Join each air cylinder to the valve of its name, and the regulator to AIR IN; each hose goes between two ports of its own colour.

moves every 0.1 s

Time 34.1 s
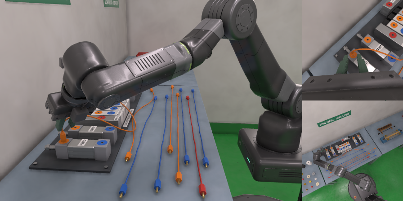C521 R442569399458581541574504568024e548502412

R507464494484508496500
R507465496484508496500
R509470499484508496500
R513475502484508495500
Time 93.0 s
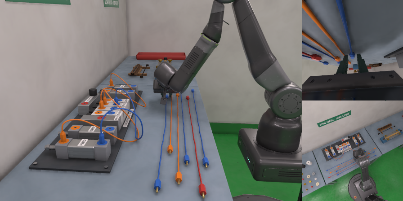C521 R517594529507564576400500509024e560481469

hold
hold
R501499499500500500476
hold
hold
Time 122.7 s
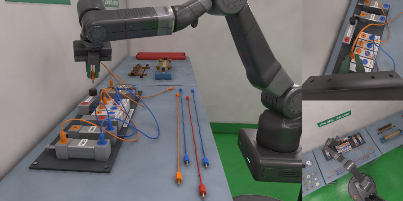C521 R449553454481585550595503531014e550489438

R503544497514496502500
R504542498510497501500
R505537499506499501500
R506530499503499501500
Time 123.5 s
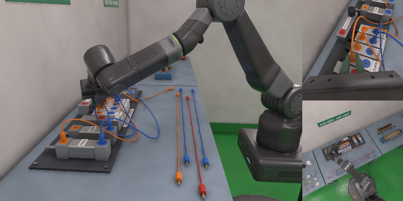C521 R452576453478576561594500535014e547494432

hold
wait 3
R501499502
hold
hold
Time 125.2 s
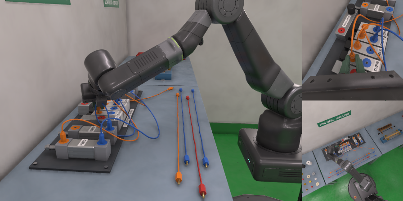C521 R452579453477575562594500535014e546495432

R501512501
R501515502497500499500
R501517502
R501520502497500498500
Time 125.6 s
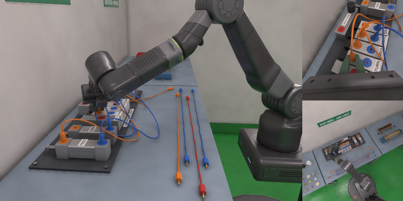C521 R452580453477576561594501535014e545495432

R501523502496500497500
hold
R501518502
hold
R501517502
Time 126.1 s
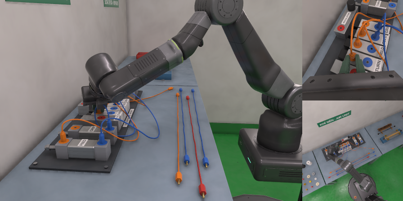C521 R452582453477576560594501535014e545496432

R501511502498500498500
R501505501499500498500
R501501501500501499500
R501497501
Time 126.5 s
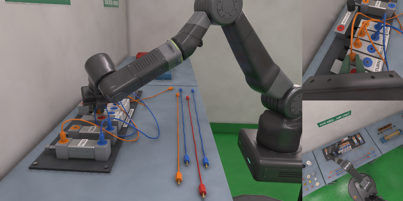C521 R452582453477576561594500534014e545496432

R501496501
R501496501501500500500
hold
hold
R501496501501500500510
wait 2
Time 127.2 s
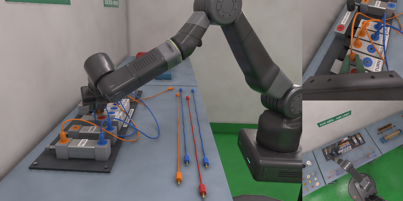C521 R452582453478577560594500534014e545495432

hold
R502497500
hold
R501500500
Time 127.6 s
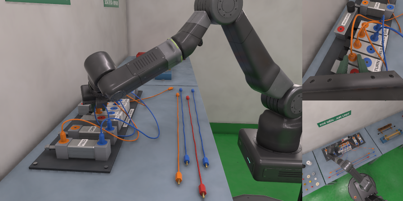C521 R452581453478576561594500534024e545495432

R502494498
R503485495500499500500
R504473492499497497500
R505462491498495493500
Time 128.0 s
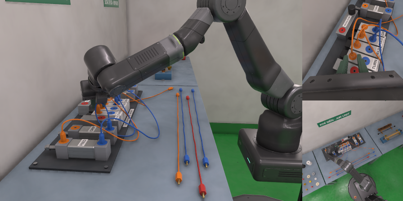C521 R453574450478577560593498536024e548493432

R505455491498491490500
R505453492498489488500
R505454496497489487500
R506457502497488486500
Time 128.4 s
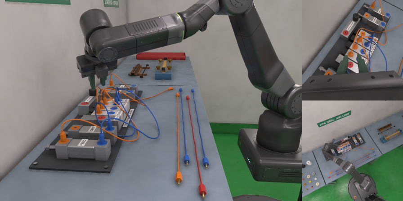C521 R455554447483582554585484550024e552489433

R510463510497488486500
R514472518497488486500
R518483529498489486500
R522491536498489486500
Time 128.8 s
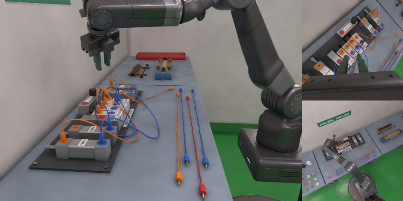C521 R460542454492587549569470566024e555485438

R525497542497488487500
R526500545497488487500
R526501546498489486500
R526502545498489486500
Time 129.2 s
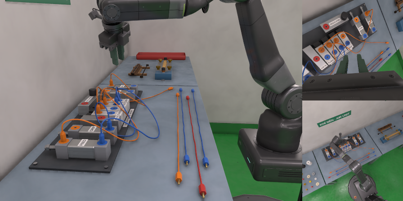C521 R469542471501589545551461577024e561480447

R527501545497488486500
R527501545497488486500
R526501546498488487500
R526501546498488487500
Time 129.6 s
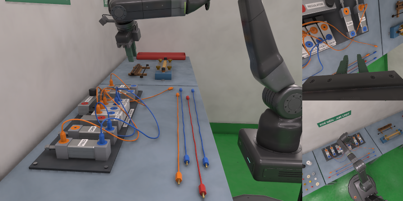C521 R481543491512590542527456586024e564478456

R527500545498489486500
R526500545498489486500
R526501546498488486500
R526501546498488486500
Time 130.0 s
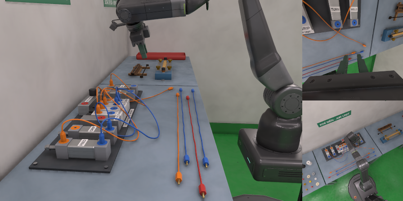C521 R493543514524587542499457590024e566477464

R526501545497488486500
R525502544497488487500
R524506540498488487500
R522512536498488486500
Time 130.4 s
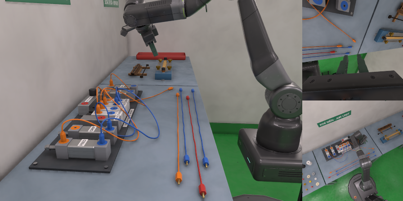C521 R504545534534583544474464590024e566478471

R518520531498488486500
R515527525498488487500
R512534519498489487500
R510540515498489486500
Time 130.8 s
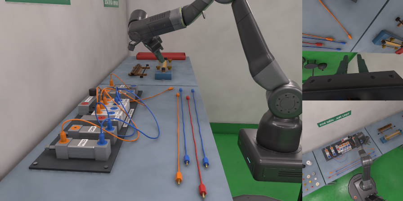C521 R511557546543577547452475584024e561482477

R507545511498488486500
R507546509498488487500
R507543508498488487500
R506537507497488487500
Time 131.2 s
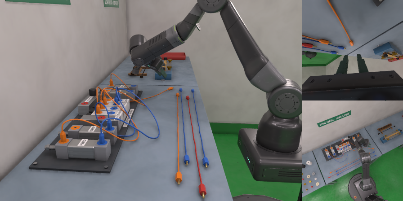C521 R514577551550568553433491574024e552489481

R505525505498491490500
R504513503499495494500
R502505501499497498500
hold
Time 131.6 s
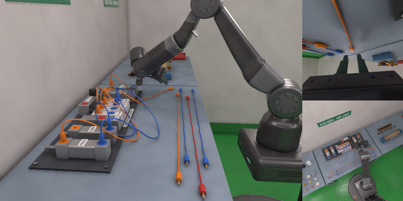C521 R515585553551565557426500567024e548493483

hold
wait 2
R501499498
hold
R500499498
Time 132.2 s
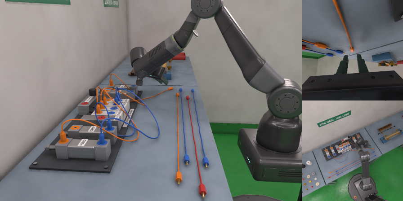C521 R515585552551565557426500567024e549493483

hold
hold
hold
R506503505
R512508510
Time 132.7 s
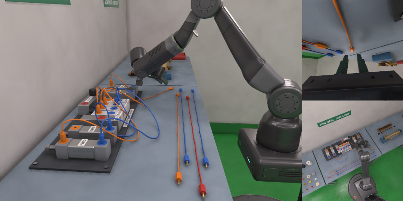C521 R515585552551565557426500567024e549493483

R516512514501499500500
R517514516
R513514513500499500500
R509512508
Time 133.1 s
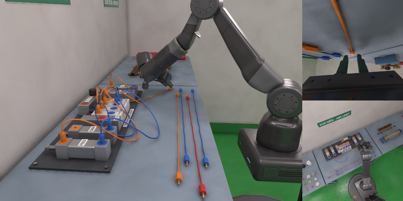C521 R522592560551564557425500566024e549494488

R506509505
R504507502
R502503500
hold
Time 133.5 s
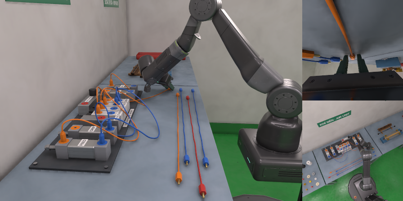C521 R523595561550564558425500566024e549495489

hold
R501499499500500500476
hold
hold
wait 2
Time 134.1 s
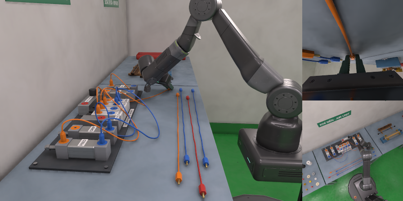C521 R523595561551564558425500566014e549495489

hold
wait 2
R498491498499500501500
R496480495498500503500
R492468491496501506500
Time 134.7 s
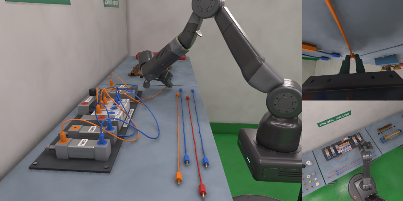C521 R522589560549567556425499566014e551493488

R487460489493502508500
R482456487491503510500
R479456486490503512500
R477455485489503514500
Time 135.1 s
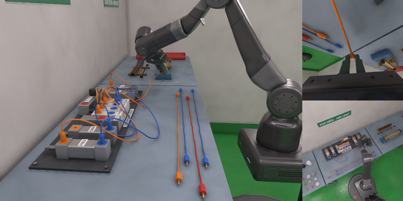C521 R513570554538582543428496569014e559485483

R476455485489503515500
R473458484488503514500
R470462483488503514500
R467467482488503515500
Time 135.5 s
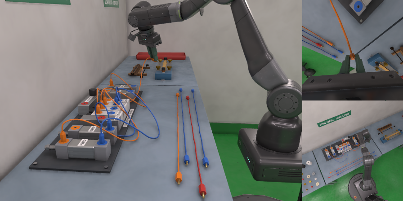C521 R502554548523593528432494573014e564481481

R465471480488503515500
R461477478489503514500
R458483477489503514500
R455489475488503515500
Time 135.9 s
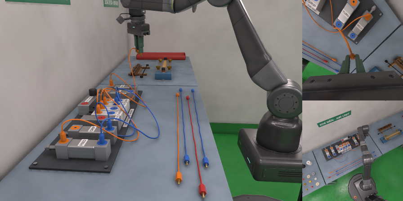C521 R482543537500600508437493578014e560483481

R452491474488503515500
R450494473488503515500
R449496473488503515500
R450497474488503515500
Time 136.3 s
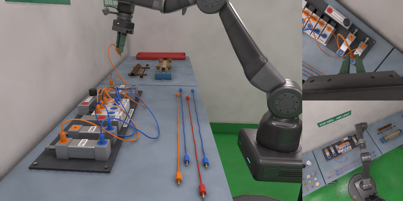C521 R460541526478597491442495581014e553489482

R452499475488503515500
R462509480488503515500
R474521486488503515500
R488534494488504515500
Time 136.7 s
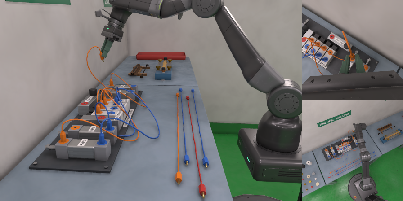C521 R444547518457587475447498584014e549492484

R499544500490504514500
R505546502492503510500
R507544501495501506500
R507540501498500503500
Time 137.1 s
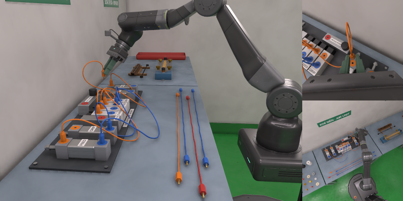C521 R445564519445577468449500586014e552491487

R507532500499501501500
R506522499
R505513499500500500500
R503505499
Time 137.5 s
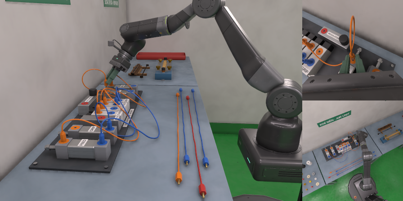C521 R448576519444576467450500587014e551492489

hold
hold
R501503499
R501506499
R501508499
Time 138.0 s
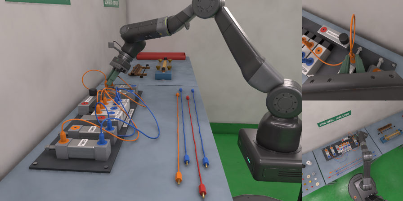C521 R448577519444576467450500587014e551493489

R501507499
R501504499
hold
hold
